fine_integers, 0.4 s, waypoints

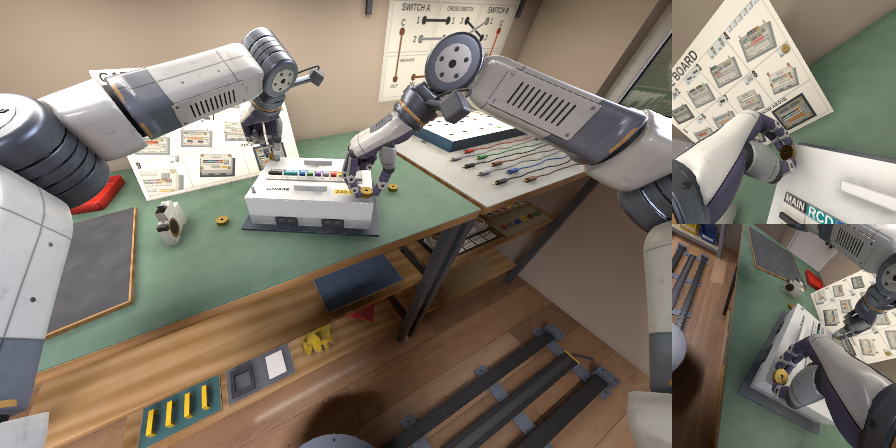R 509 -78 97, 0 -1 -100, 12 99 -1, 19, tips 15 30 124, 24 64 125, 6 64 126, -10 40 64, -21 39 58. L 685 136 97, 0 0 -100, -83 -56 0, 18, tips 16 -31 124, 24 -64 125, 6 -63 125, -10 -40 63, -21 -40 56. Base. Head -2 41. Camera 134 -3 337, 75 -3 -66, -4 -100 0
50889,-7814,9734,-1812,-31359,116,1917,1458,2970,12412,2383,6360,12549,647,6414,12565,-954,4014,6438,-2126,3883,5830,68471,13582,9715,-27700,14767,51,1778,1580,-3084,12439,2395,-6376,12509,552,-6348,12508,-960,-3973,6266,-2082,-3961,5641,0,0,0,-363,7196

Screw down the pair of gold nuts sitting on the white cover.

50885,-7734,9718,-14447,-27920,2,326,1568,4110,12125,2276,5691,12355,541,5538,12270,-950,4008,6006,-2038,3947,5442,68540,13578,9710,-19347,24741,46,292,1638,-4531,11983,2295,-5705,12317,547,-5691,12254,-957,-3971,5919,-2091,-4014,5345,3,-15,-5,-356,7195
